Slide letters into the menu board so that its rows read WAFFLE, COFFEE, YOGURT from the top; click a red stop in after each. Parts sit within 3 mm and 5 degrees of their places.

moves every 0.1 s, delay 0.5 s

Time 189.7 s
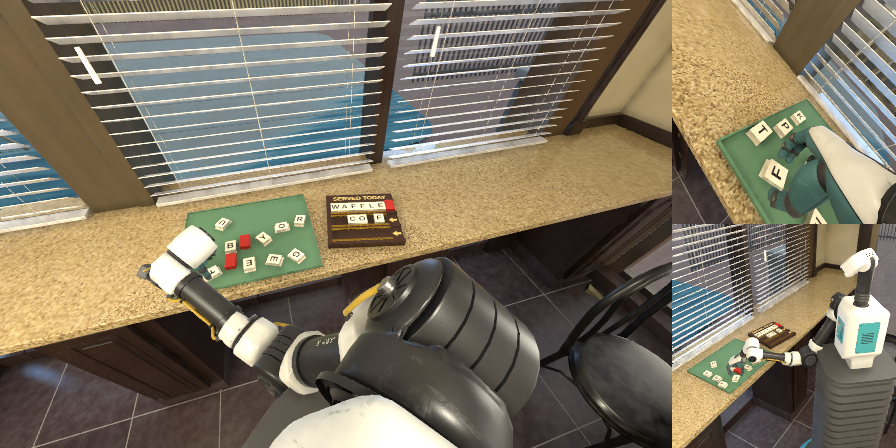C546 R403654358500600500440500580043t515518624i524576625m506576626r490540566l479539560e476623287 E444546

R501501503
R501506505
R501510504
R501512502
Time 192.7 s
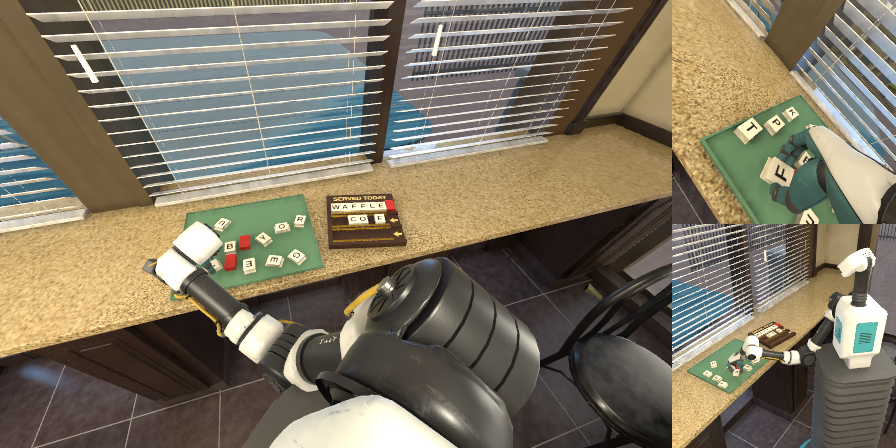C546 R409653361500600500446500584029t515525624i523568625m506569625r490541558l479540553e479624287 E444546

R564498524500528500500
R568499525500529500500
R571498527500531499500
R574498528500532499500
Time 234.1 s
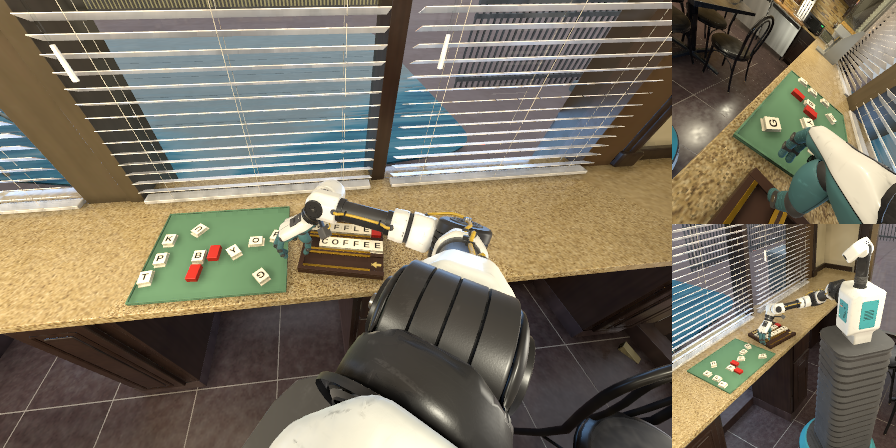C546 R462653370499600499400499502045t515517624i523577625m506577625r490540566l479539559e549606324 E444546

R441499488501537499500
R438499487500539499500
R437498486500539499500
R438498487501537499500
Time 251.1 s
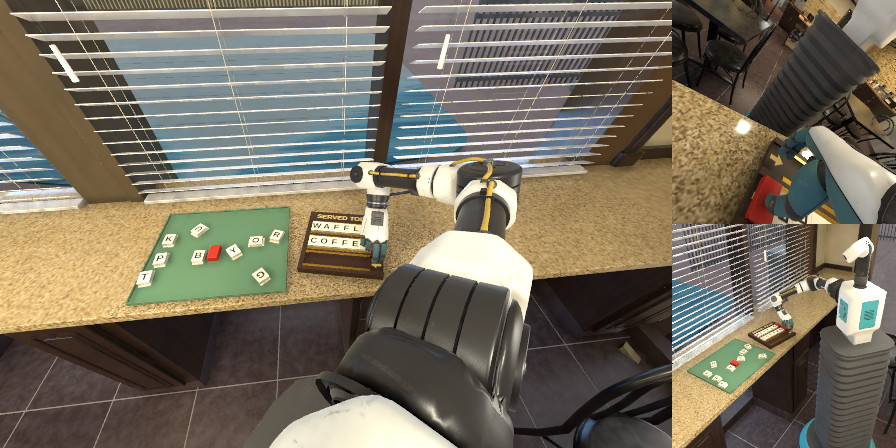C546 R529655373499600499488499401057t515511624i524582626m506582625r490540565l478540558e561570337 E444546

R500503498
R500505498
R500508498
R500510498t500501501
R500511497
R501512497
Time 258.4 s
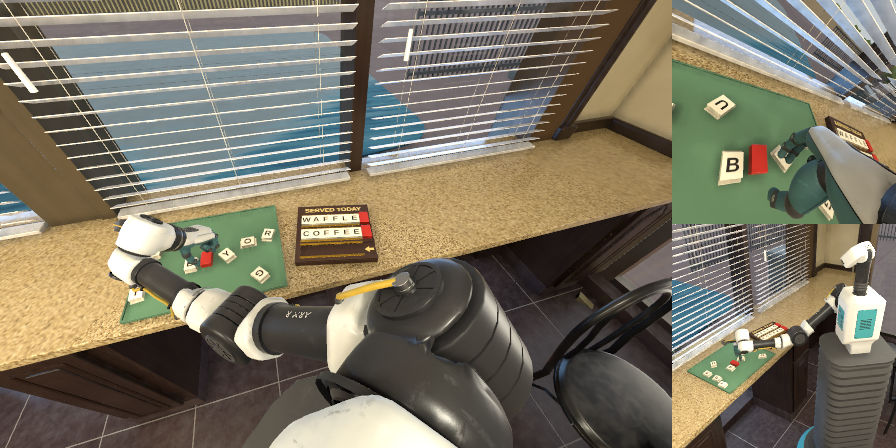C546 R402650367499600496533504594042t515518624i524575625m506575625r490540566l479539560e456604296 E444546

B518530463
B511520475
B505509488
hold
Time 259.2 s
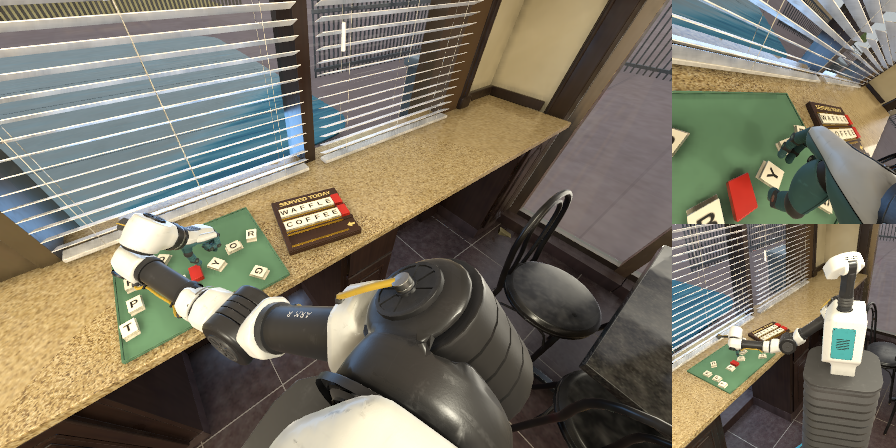C546 R404650368499600496533504594042t515518624i524575625m506575625r490540566l479539560e461605297 E444546

hold
hold
hold
hold
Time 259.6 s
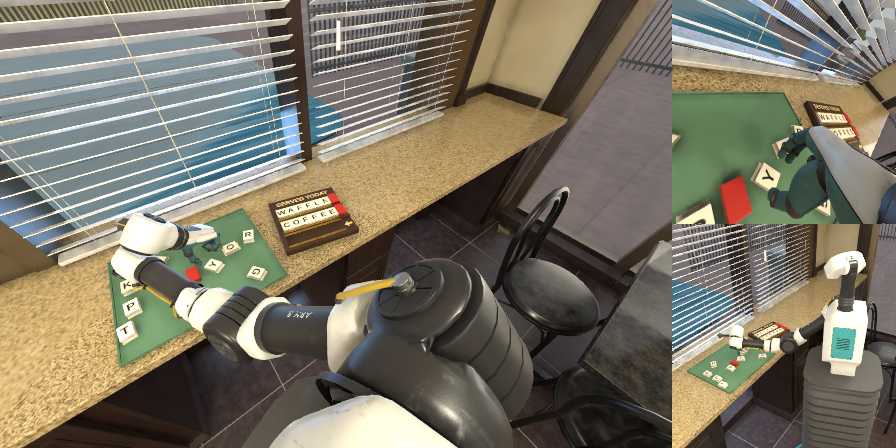C546 R402650367499600496533505594042t515518624i524575625m506575625r490540566l479539560e458605296 E444546

hold
R502500499501500500500
R503502499502500499500
R505509500503500499500
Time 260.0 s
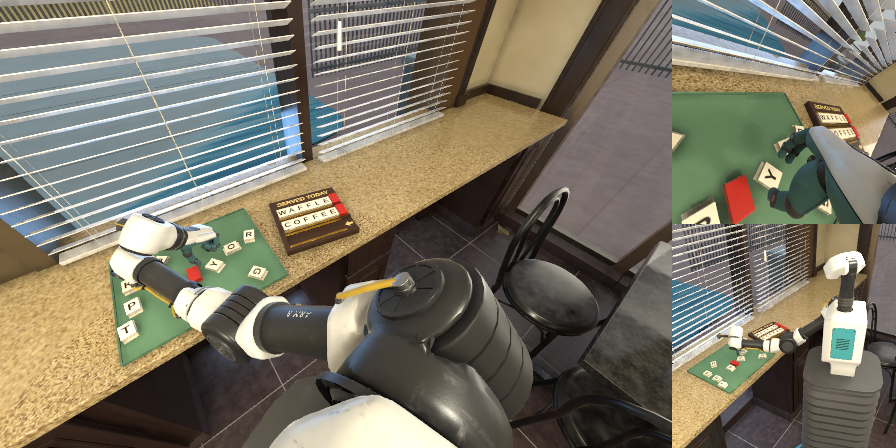C546 R402650367499600496533504594042t515518624i524575625m506575625r490540566l479539560e459605296 E444546

R505515500504500499500
R504521500
R502522499
R501519499
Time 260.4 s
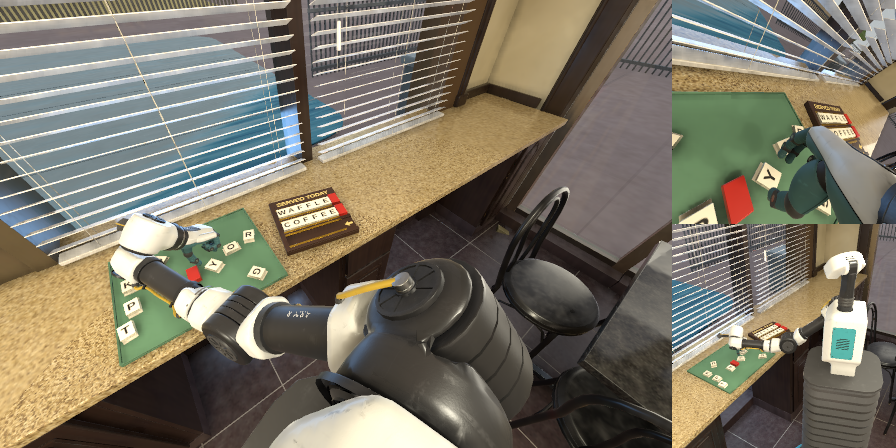C546 R403650367499600496533504594042t515518624i524575625m506575625r490540566l479539560e459605296 E444546

R500513499
R500506499
hold
hold
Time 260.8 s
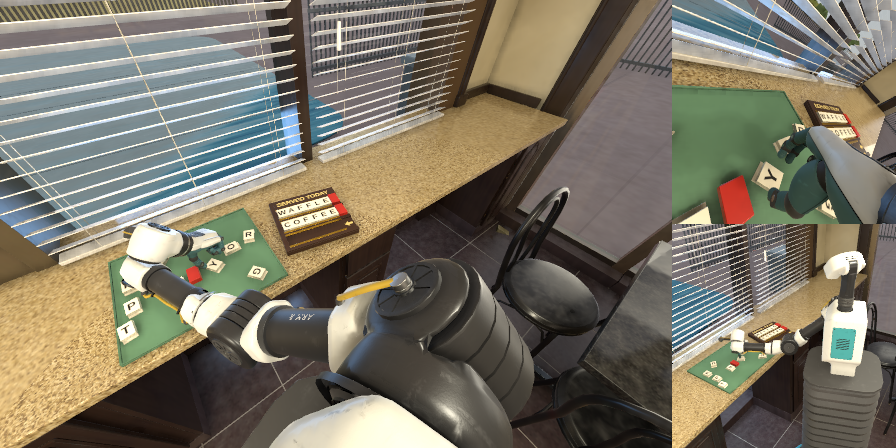C546 R404657368501600500533500594042t515518624i524575625m506575625r490540566l479539560e460607295 E444546

hold
Rt500506500i500494500m500494500
Rt500512500i500488500m500488500
Rt500506500i500495500m500495500
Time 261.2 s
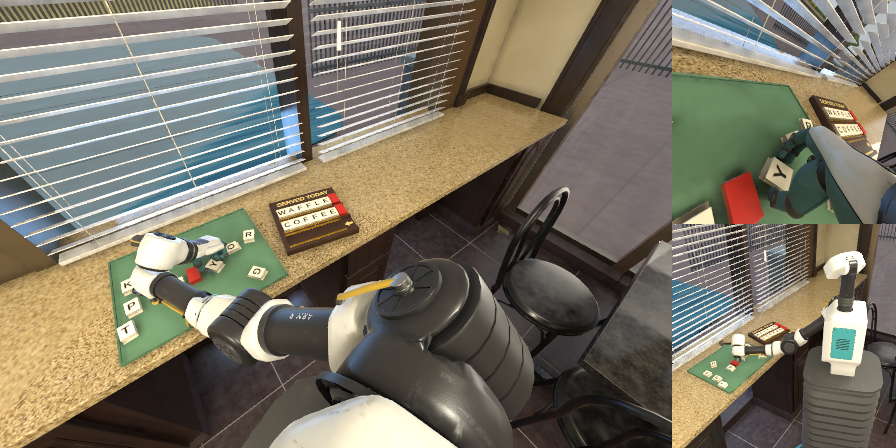C546 R404662368501600500533500594042t515518624i524575625m506575625r490540566l479539560e460607296 E444546

Rt500504499m500499499l500500499
Rt501511498i499498499m500497498r500500497l500500497
Rt502517496i499493498m500493497
R500497498t501515497r500500497l501500497
R500491499t501516496i499490498m499491497r500500497l501501498
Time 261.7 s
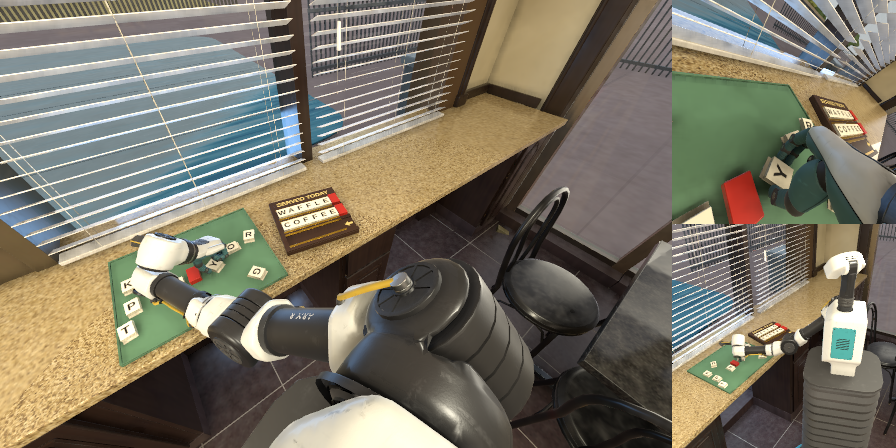C546 R404662368501600500533500594030t515523624i524569626m506569626r490540566l479539560e460607296 E444546

R501484499i499491498l501501498
R503477500500501500500r500500497l500500498
R507475500m500492498l500500498
R515480505500504500500r500501497l500500498
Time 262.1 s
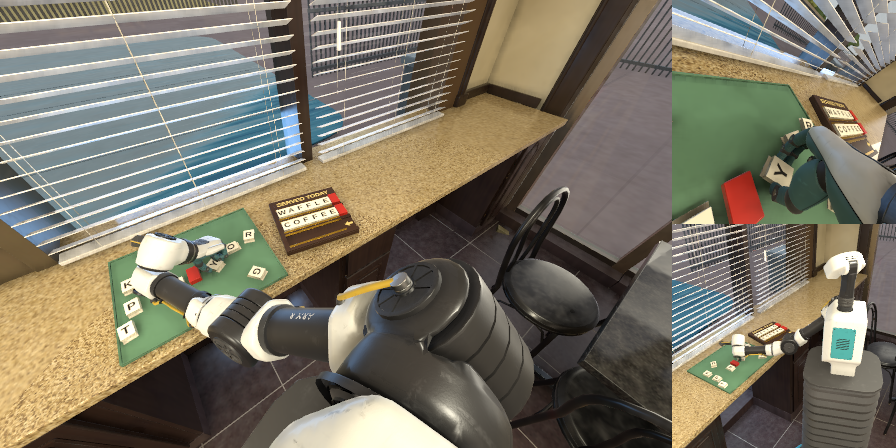C546 R404662368501600500533500594029t515525624i523569625m507569625r490540563l478539557e460607296 E444546

R526488510500506500500
R538494516500509500500r500501498l500501498
R548497519500510500500
R556498523500513500500
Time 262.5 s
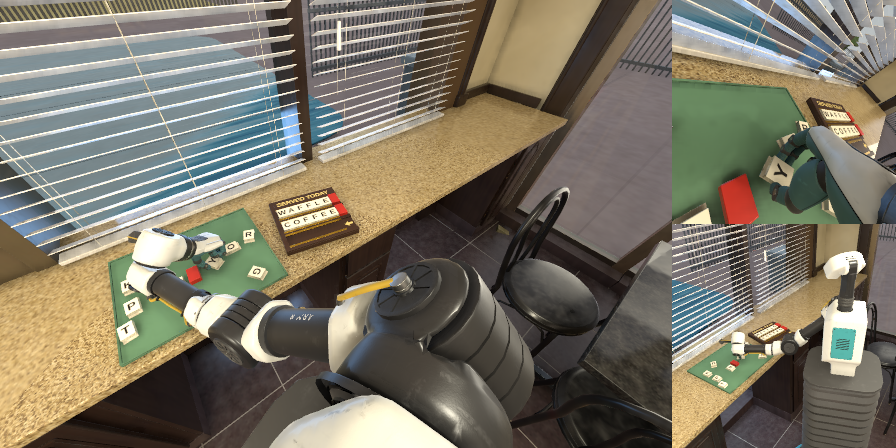C546 R405657368500600500534500594029t515525624i523569625m506569625r490540560l479540554e461607295 E444546

R563499526500514500500r499501499l500501499
R569498529500516500500
R574498531500517500500
R576498532500517500500
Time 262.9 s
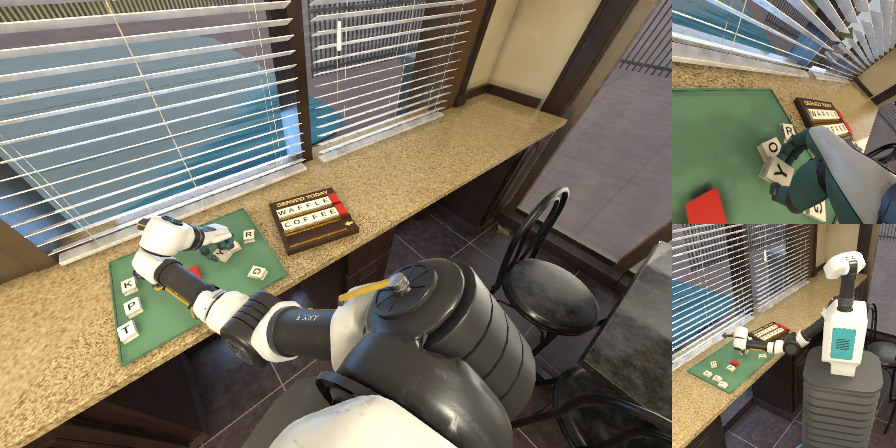C546 R416653373500600500542500591029t515525624i523569625m506569625r490541557l478541552e468613298 E444546

R577498533500518499500
R577498532500518499500
R575497531501517499500
R573498530501516500500
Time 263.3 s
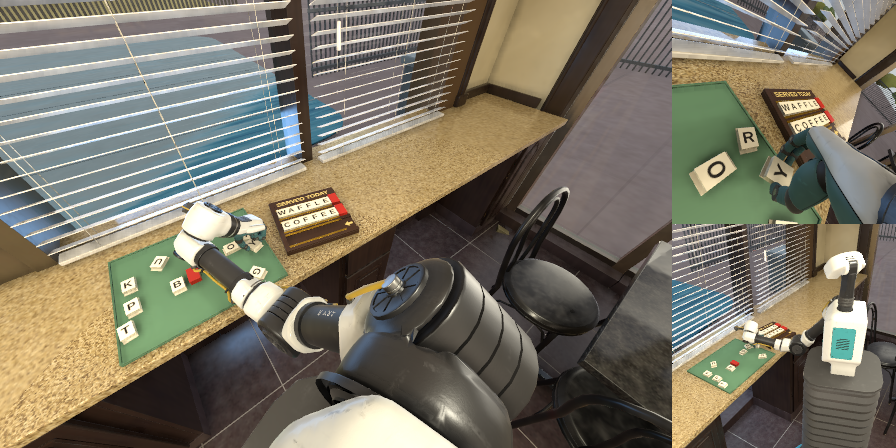C546 R441653383499600500558501581029t515525624i523569625m506569625r490542556l478542551e483619306 E444546

R569498528500516500500
R563498526500515500500
R555498523500513500500
R545500519500510500500
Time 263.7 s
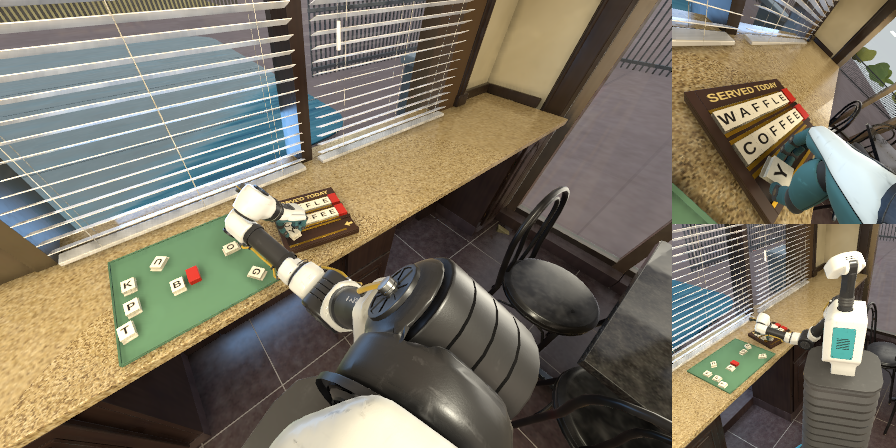C546 R470653396500600499576501565029t515525624i523569625m506569625r490542556l478542551e502619317 E444546

R536500515500508499500
R524500509500506499500
R514499504
R506498501
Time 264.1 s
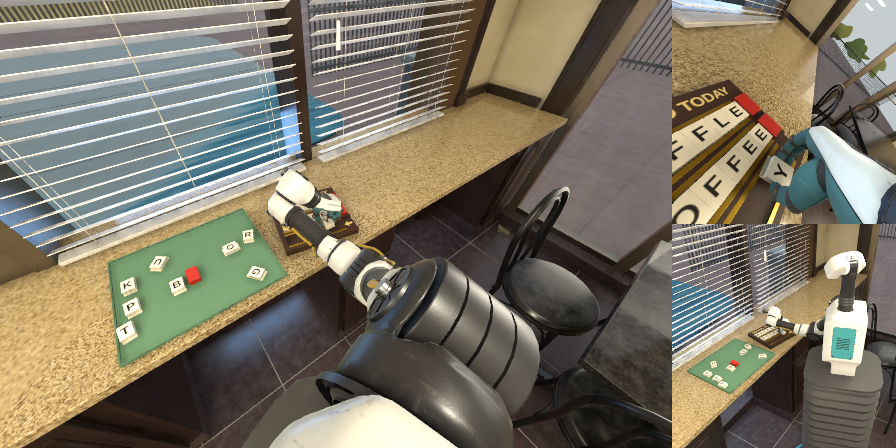C546 R496653406499600500588501548029t515525624i523569625m506569625r490542556l478542551e518613326 E444546

hold
hold
hold
hold
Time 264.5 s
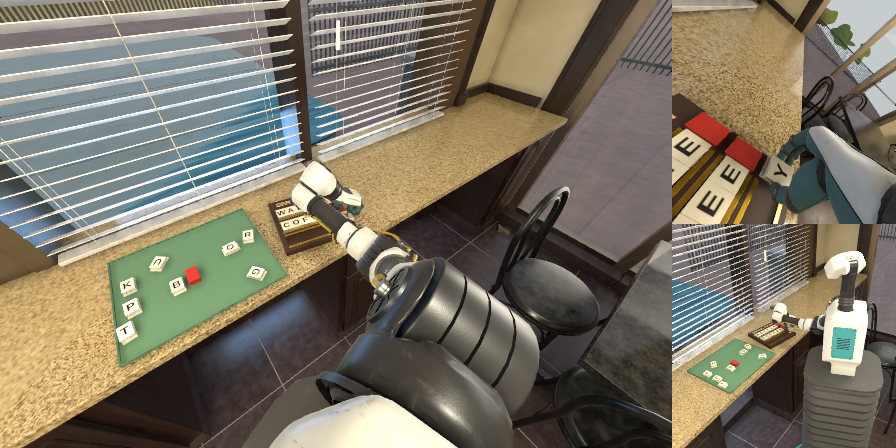C546 R509654412500600500592501539029t515525624i523569625m506569625r490542556l478542551e523610329 E444546

hold
R499498498
hold
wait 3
B498503500
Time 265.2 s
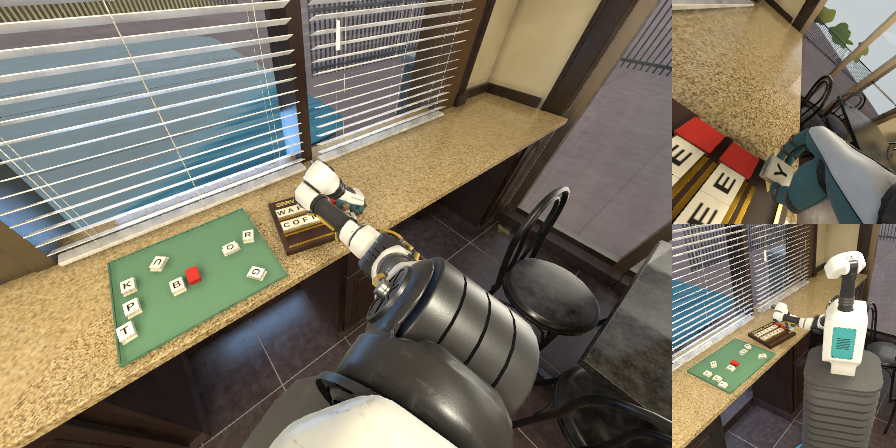C546 R510654412500600500592500539029t515525624i523569625m506569625r490542556l478542551e523610329 E444546

B496505501
B496505501
hold
hold
hold
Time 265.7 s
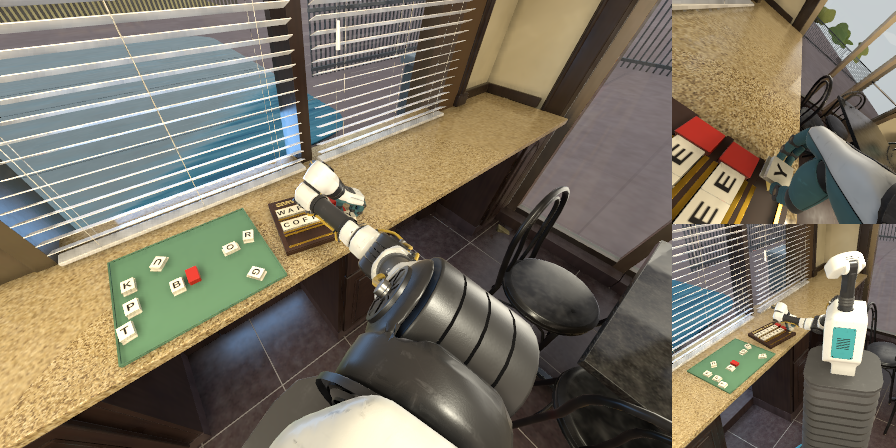C546 R509654412500600500592500539029t515525624i523569625m506569625r490542556l478542551e523610329 E444546

hold
hold
R499497498
hold
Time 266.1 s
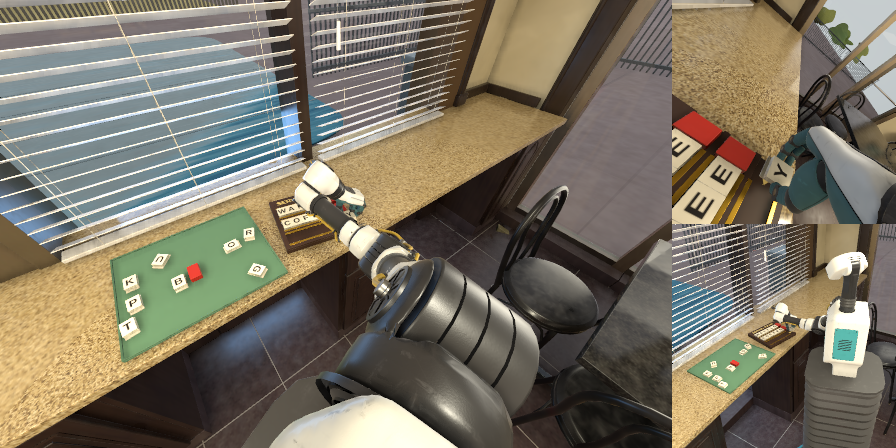C546 R509654413500600500592500539029t515525624i523569625m506569625r490542556l478542551e523610330 E444546

hold
hold
hold
R500500499
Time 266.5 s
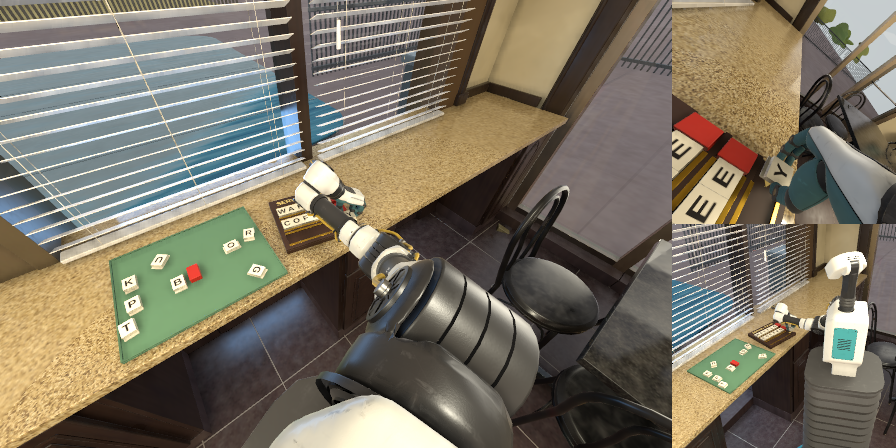C546 R509654412500600500592500539029t515525624i523569625m506569625r490542556l478542551e523610329 E444546

R500501499
R500504499500500499500t500517496r500501500
R500505499
R500505499501499499500
R500503499
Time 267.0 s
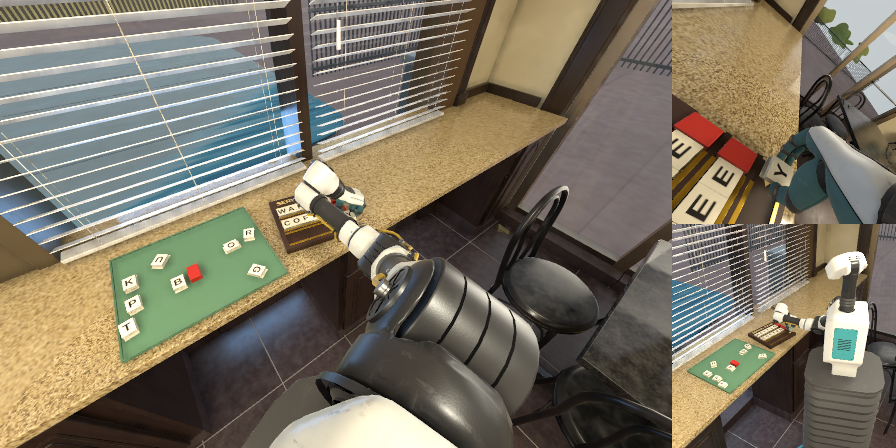C546 R509654412500600500592500539029t515525624i523569625m506569625r490542556l478542551e523610329 E444546

hold
hold
hold
R500498499499501500500
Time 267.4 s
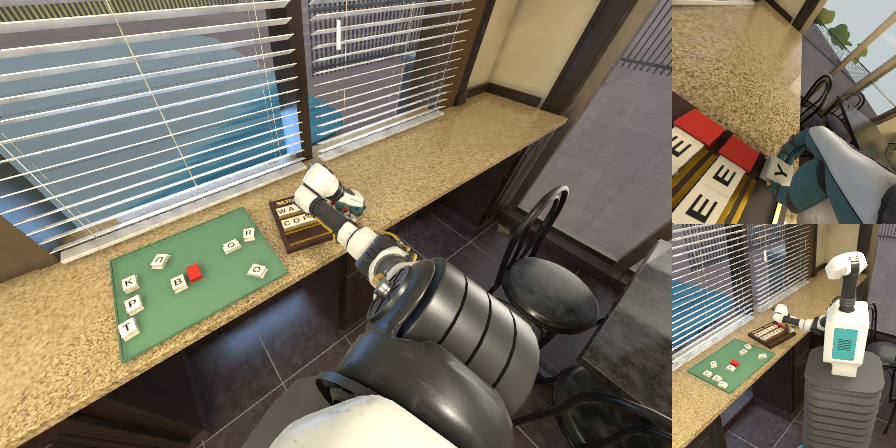C546 R509656412501600500592499539029t514525624i523569625m506569625r490543556l478542551e522610329 E444546

R500498499499502500500
R500499499
R500500499500502500500
R500502499
R500503498
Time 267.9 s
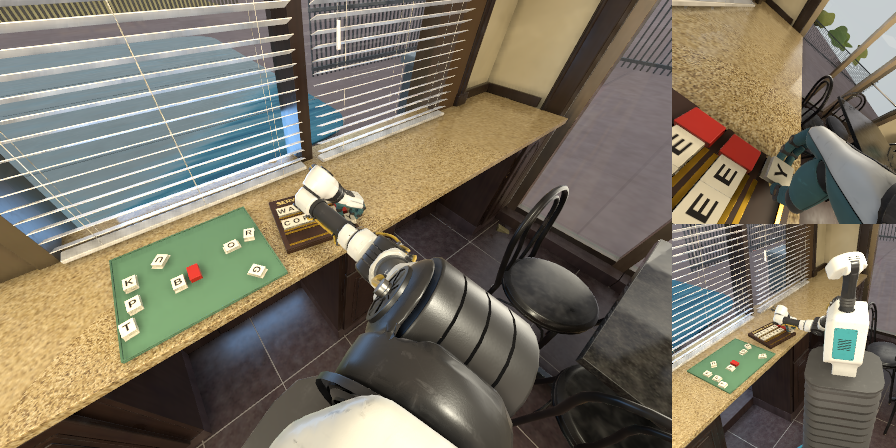C546 R509657412501600500592499540029t514525624i523569625m506569625r490543556l478542551e522611329 E444546

R500504498
R500503498
R500501499
Rt502517495
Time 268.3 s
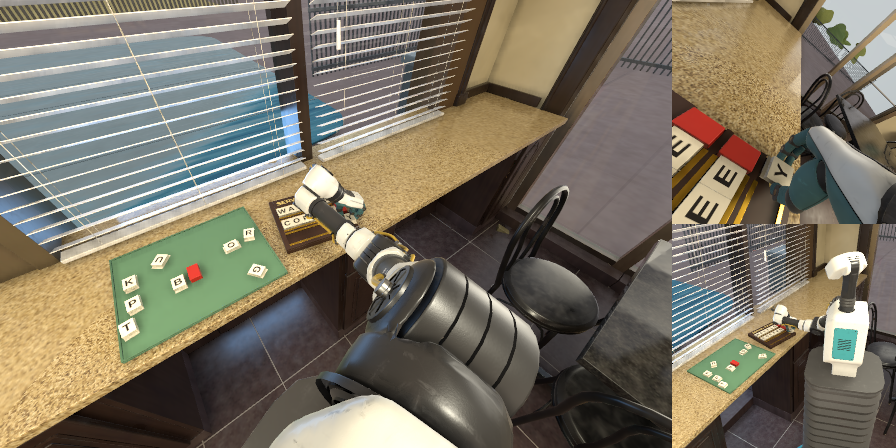C546 R510658413501600499593499537029t514525624i523569625m506569625r490543556l478542551e520610329 E444546

hold
hold
hold
hold
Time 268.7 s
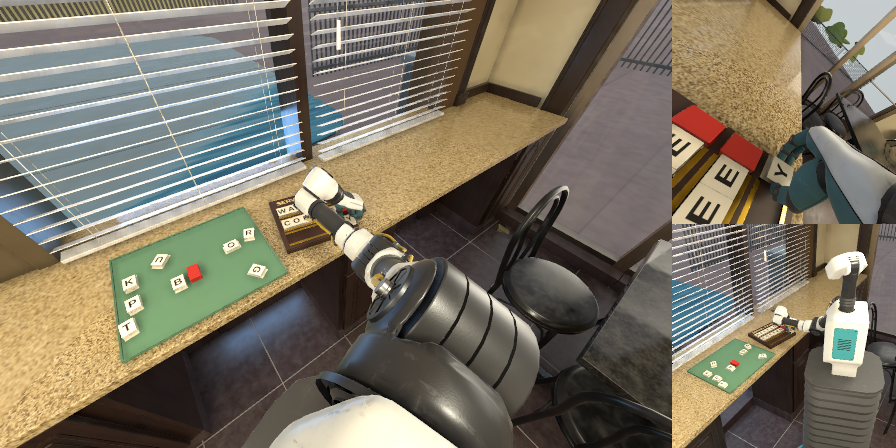C546 R509660412501600499593499537029t514525624i523569625m506569625r490543556l478542551e520611329 E444546

R501498498
hold
hold
hold
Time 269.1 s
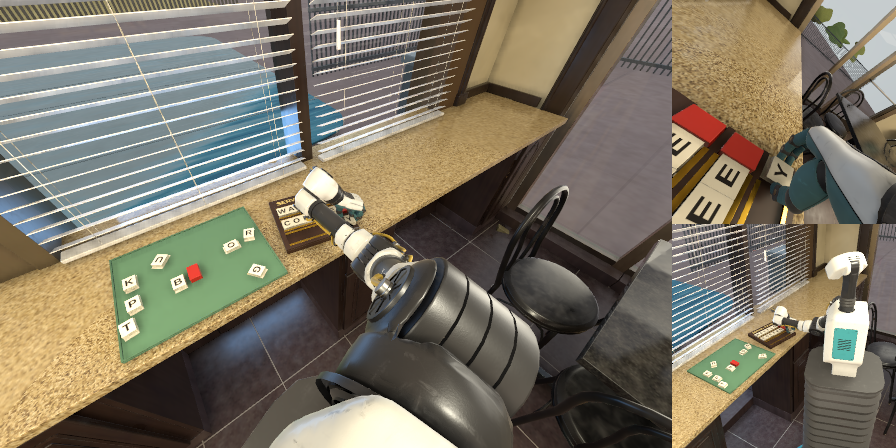C546 R510660413501600499593499537029t514525624i523569625m506569625r490543556l478542551e519611329 E444546

Rt501508498i500496499m500496499
Rt500499500i500499500m500499500
R500497499t500498500i500502500m500502500
Rt500497500i500505500m500504500
Rt500495500i500507500m500506500r500499502l500499501
Ri500504500r500500504l501497503
Rr500499504l500499504
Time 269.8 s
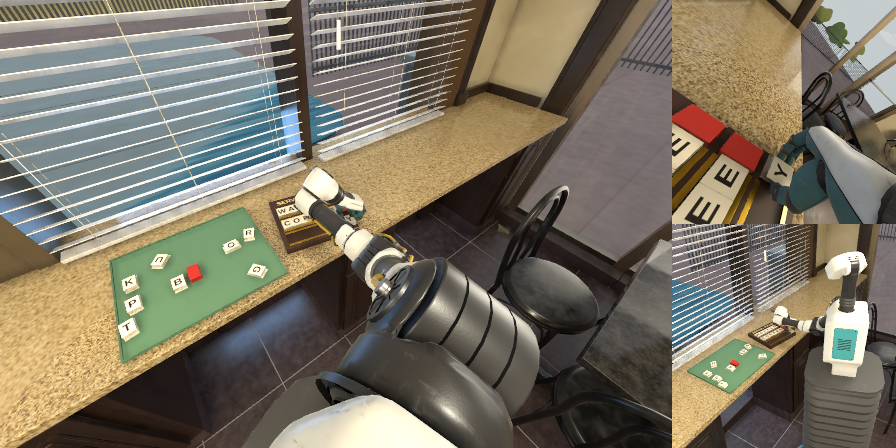C546 R510660412501600499593499537030t515525624i524569625m506569626r490543556l478542551e520611329 E444546

Rr500497504l500499503
R500498498r500498504l501499505
R499497498r500498503
R497497497r500500502l501500504
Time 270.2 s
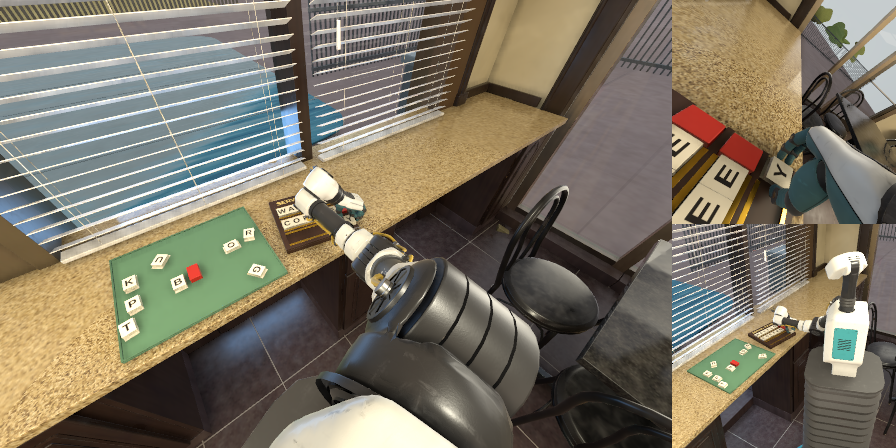C546 R510660413501600499593499537040t515520624i524575625m506574626r490542557l478541551e520611329 E444546

R492497495r500500502l500500502
R487498493
R482498491r500501502
R480498490
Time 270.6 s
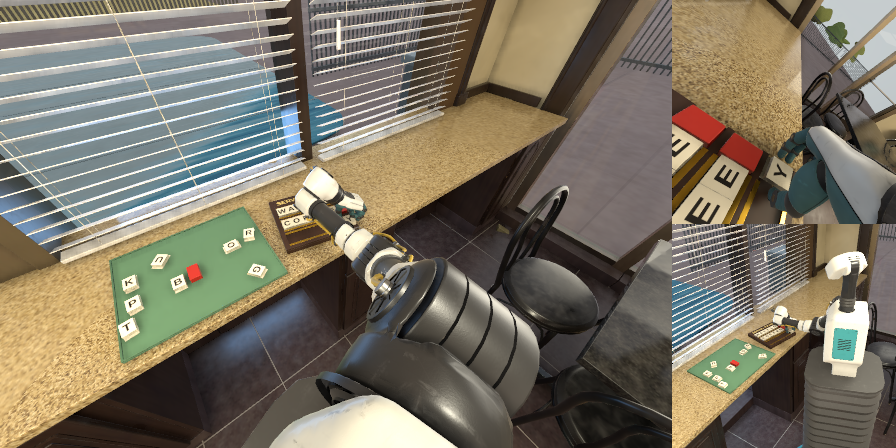C546 R510660412501600499593499537043t514518624i524575625m506576626r490540563l479539557e520611329 E444546

R479499489
R481498491
R484498492
R489494494
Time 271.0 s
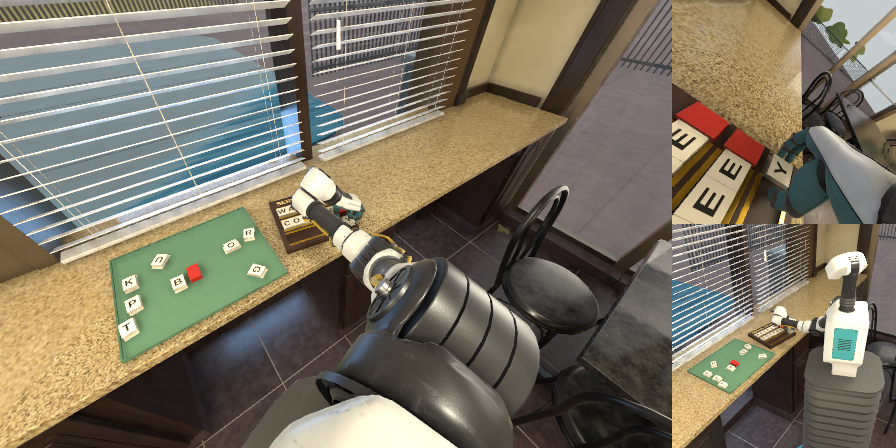C546 R506659411501600499593499537043t514518624i524575625m506576626r490540565l479539560e517612328 E444546

R494488496
R496483497500499500500
R495482497500497500500
R487486495500491500500
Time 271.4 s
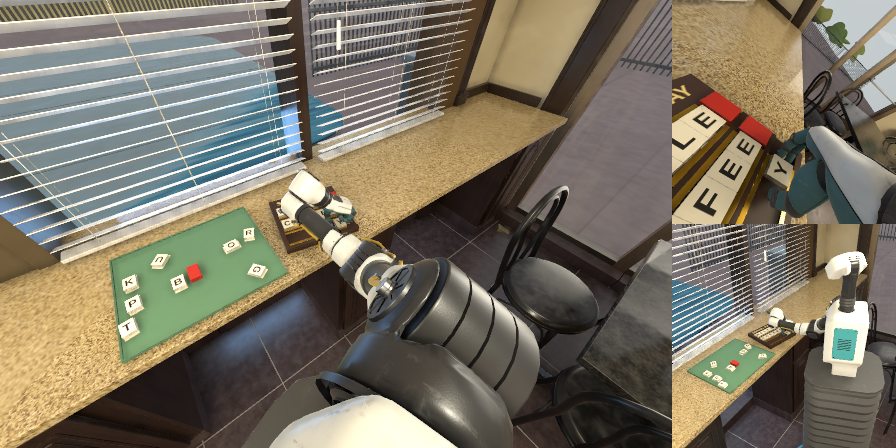C546 R499659408501600500593499537043t514518624i524575625m506576626r490541566l479539560e512613326 E444546

R476491492500484500500
R462496487500477500500
R450498484500470500500
R441499482500464501500
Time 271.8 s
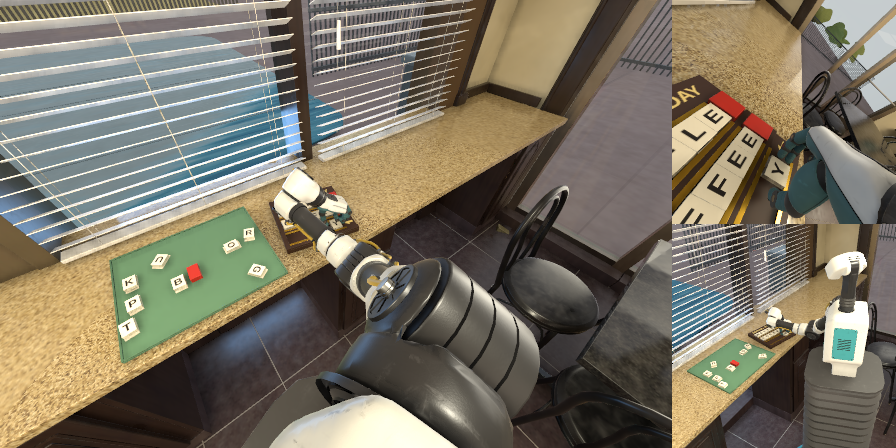C546 R496655407501600499593499538043t514518624i524575625m506576626r490541566l479539560e511613326 E444546

R434499480500459501500
R430499478500456501500
R426498478500454501500
R425498478500453501500
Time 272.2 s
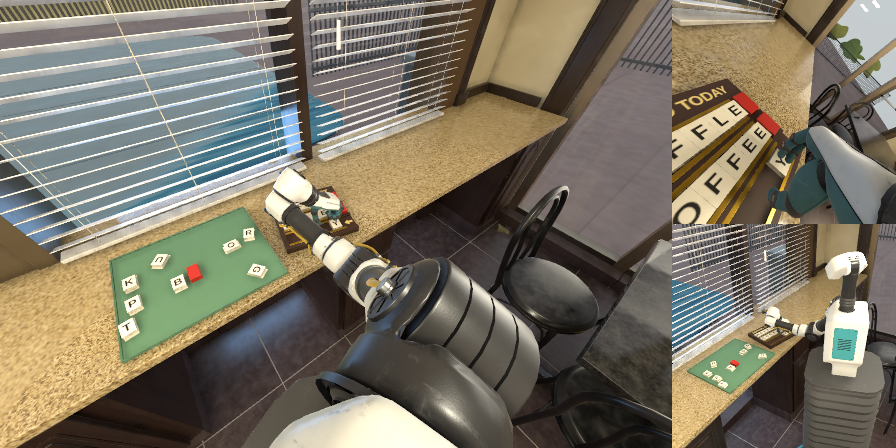C546 R485653404501600499581499558043t514518624i524575625m506576626r490541566l479539560e508617321 E444546

R426499478500454501500
R430500479500456501500
R435502480500459501500
R443503483500465501500
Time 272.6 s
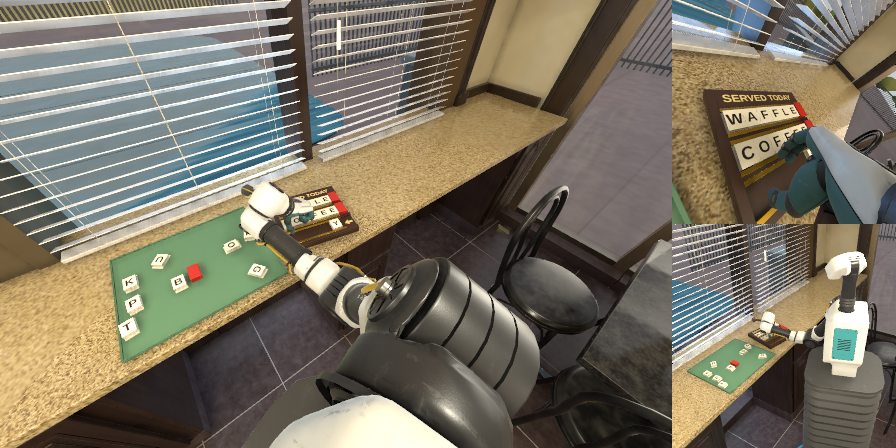C546 R460653397501600499539500592043t514518624i524575625m506576626r490541566l479539560e499622312 E444546

R453505485500470501500
R466504489500478501500
R479503493500486501500
R489502496500493501500
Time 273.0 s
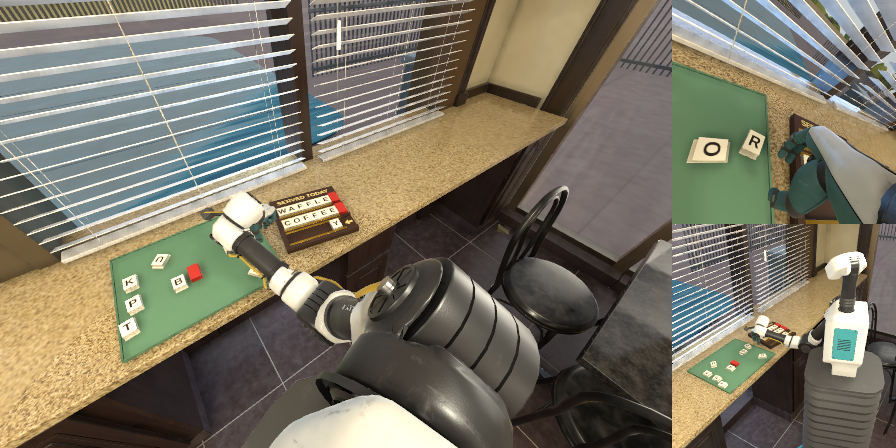C546 R432653390501600500480500598043t514518624i524575625m506576626r490541566l479539560e488621307 E444546

hold
hold
hold
hold
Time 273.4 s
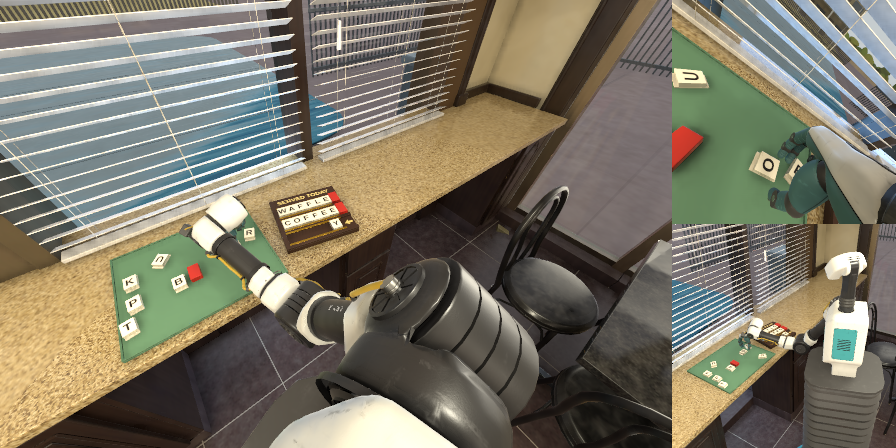C546 R415655385501600500446500584043t514518624i524575625m506576626r490541566l479539560e482618306 E444546

hold
R501499500
R500500502
R500503504
R499507505500501500500
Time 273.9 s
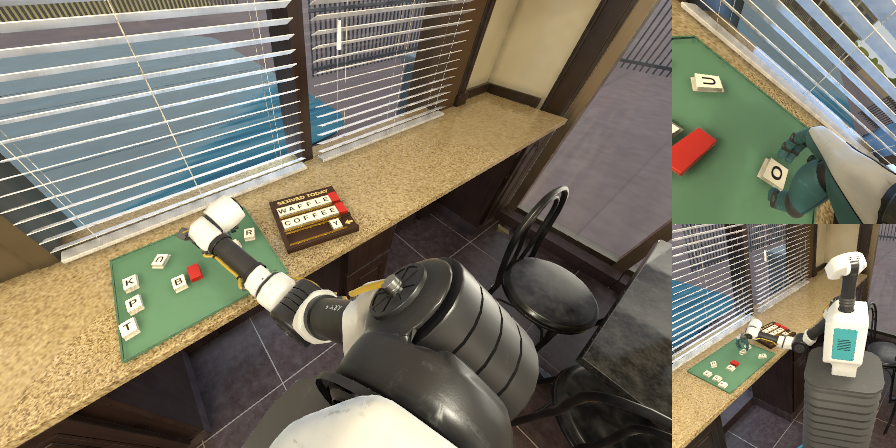C546 R413656385500600500442500582043t514518624i524575625m506576626r490541566l479539560e481618307 E444546

R500510503
R500510500
R500508499
R500506498
R500502498
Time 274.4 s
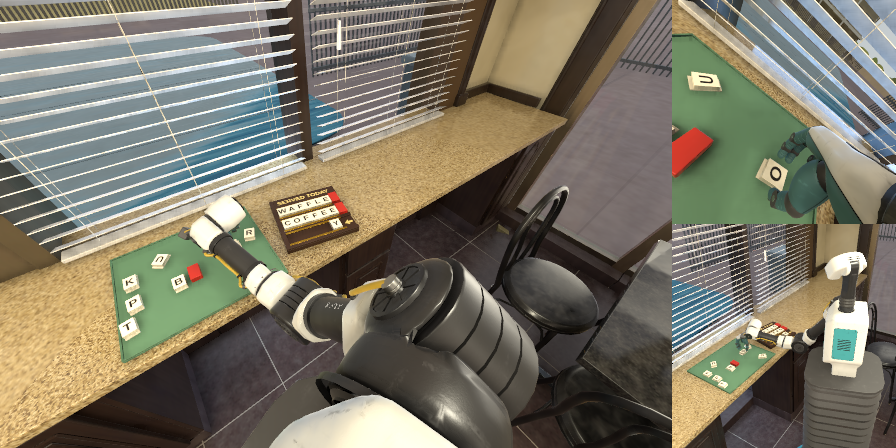C546 R413658386500600500443500582043t514518624i524575625m506576626r490541566l479539560e481617308 E444546

hold
hold
hold
Rt501512500i500488500m500487500
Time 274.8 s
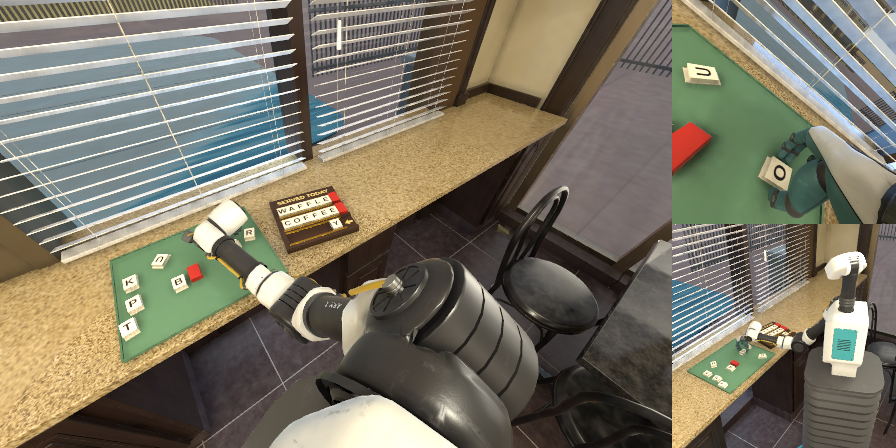C546 R413662387500600500443500582043t514518624i524575625m506576626r490541566l479539560e480617308 E444546

hold
Rt500502500i500498500m500498499
Rt500506499i499499499m500499498r500500499l500500499
Rt501513497i499496498m500496497r500500497l501500497
Rt502517495i499492497m499492497
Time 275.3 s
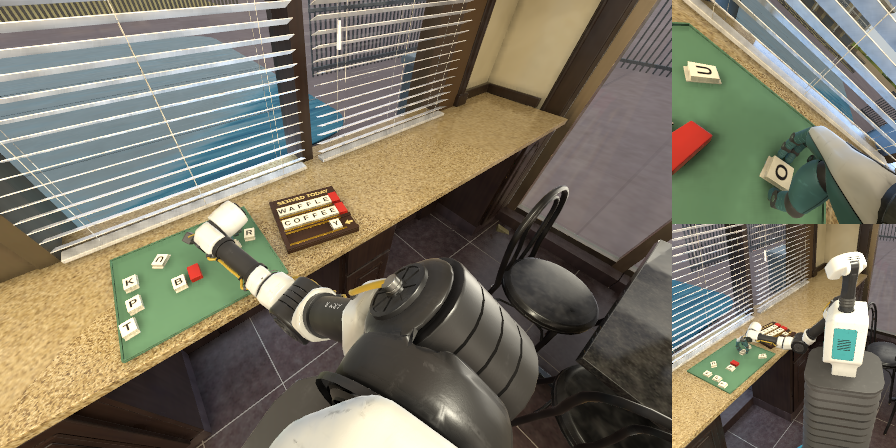C546 R413662386500600500443500582037t515521624i524572626m506573626r490541566l479539560e481617307 E444546

R500495499i499493498r500500497l501501497
R500488499t501516496i499491498m500491497r500500497l501500497
R502480500r500500497l500500498
R504474500500502500500r500500497l500500498
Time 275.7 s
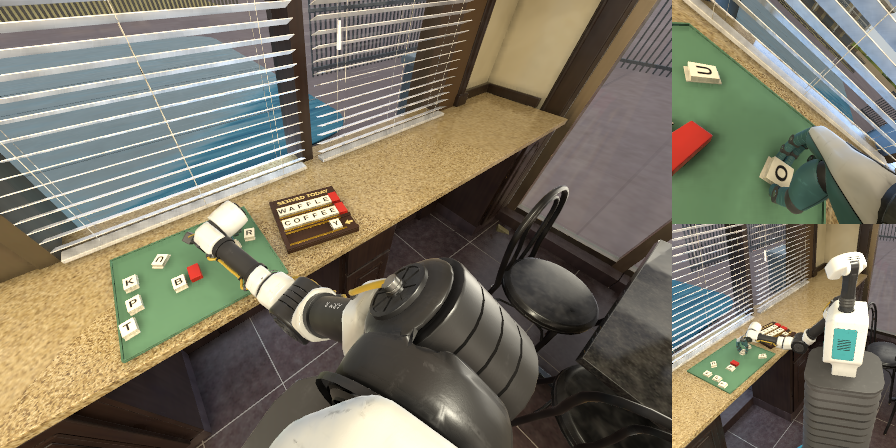C546 R413663386500600500443500582030t515524624i523569625m507569625r490541565l479539558e481617307 E444546

R512476502500506500500
R522483505500512500500t501517496m499492498r500501497l500501498
R535492509500518500500
R547496512500524500500
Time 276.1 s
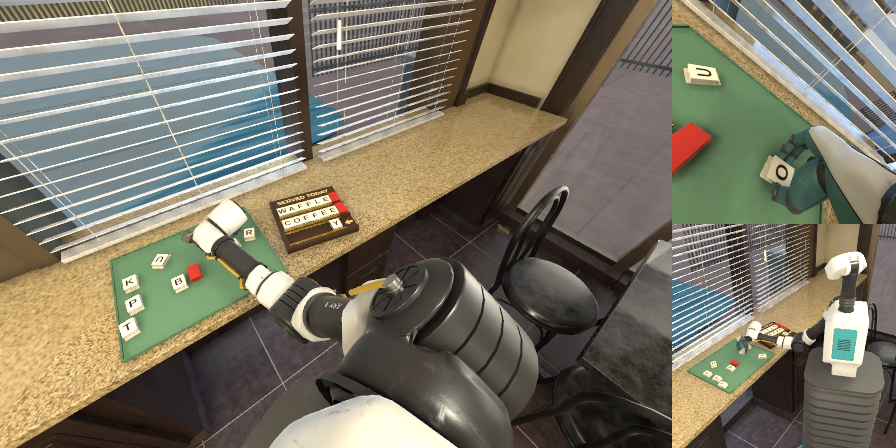C546 R413659387500600500443500582029t515525624i523569625m507569625r490540561l479539555e481617308 E444546

R557497515500529500500r500501498l500501499
R565498517500534500500
R571498519500537500500
R576498521500540499500r499501499l500501499
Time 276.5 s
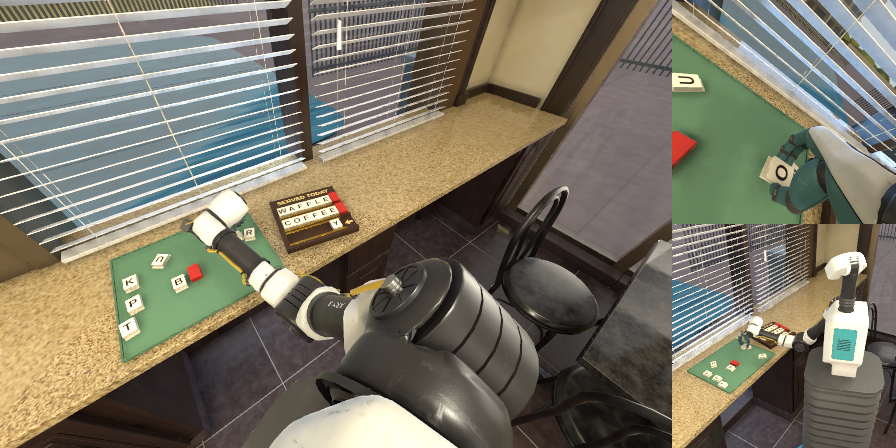C546 R420653389500600500455500589029t515525624i523568625m506569625r490541558l479540553e485618309 E444546

R578498522500541499500
R579499522500542499500
R579499521500542499500
R576498520500540500500
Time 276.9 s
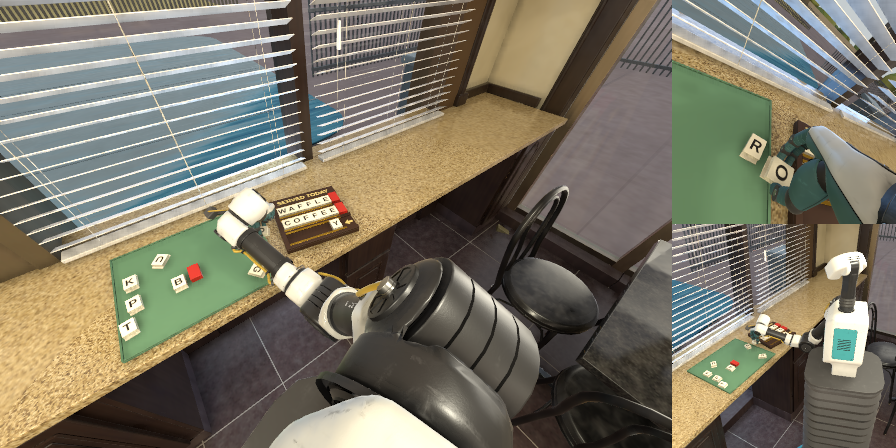C546 R444653395499600500497500600029t515525624i523569625m506569625r490542556l478541552e498622311 E444546

R571499519500537500500
R565500518500534499500
R556502515499530499500
R546503512500525499500
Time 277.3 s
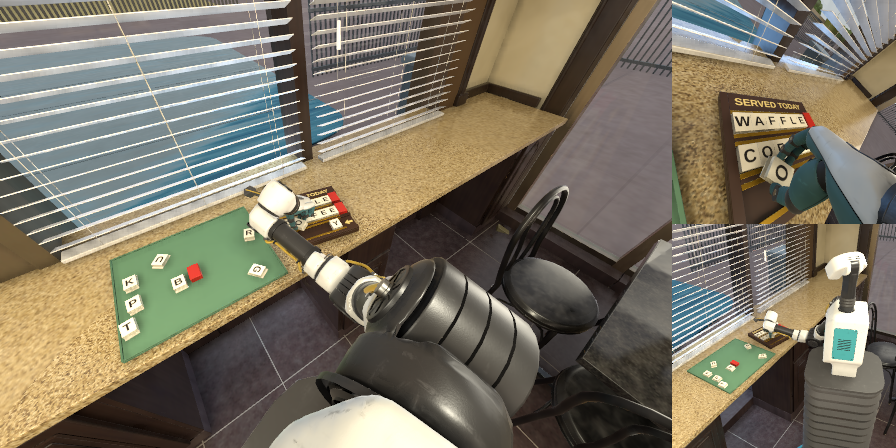C546 R474653404500600500550500587029t515525624i523569625m506569625r490543556l478542551e512619319 E444546

R533503508500518500500
R521502504500511500500
R511501501500505500500
hold
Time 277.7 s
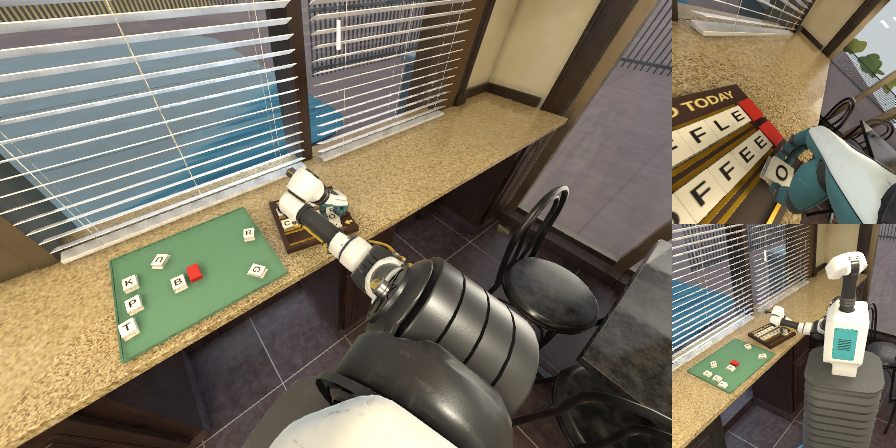C546 R500654411500600500583500555029t515525624i523569625m506569625r490543556l478542551e521613327 E444546

R501499499
hold
hold
hold
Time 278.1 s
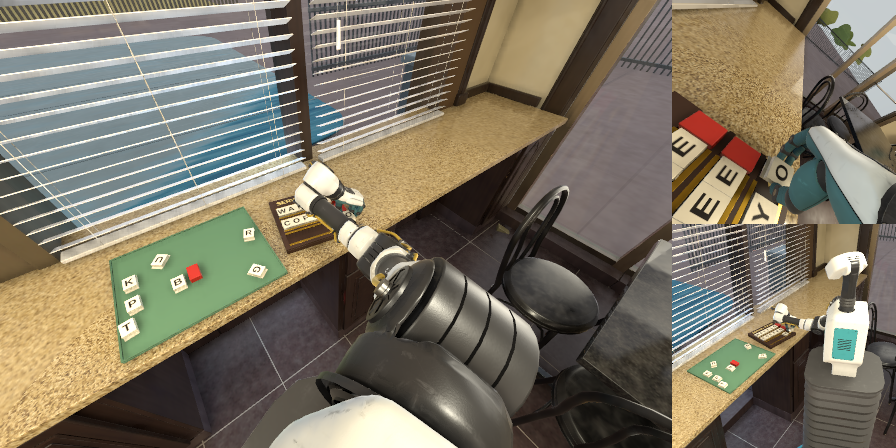C546 R510655413499600500592501539029t515525624i523569625m506569625r490543556l478542551e523610329 E444546

hold
R500500498499501500500
R500502498
R500503498
R500503499
R500504499
R500504499
